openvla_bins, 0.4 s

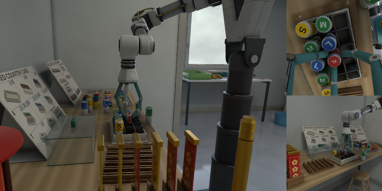R -67 88 875, -3 98 20, 82 14 -55, 32, tips 0 -22 199, 19 11 199, -20 11 199. Base. Camera 349, 2 -98 -21

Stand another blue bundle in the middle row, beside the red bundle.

127 92 124 128 128 128 53 128 128 128 129 129 128 126 129 128 128 128 128
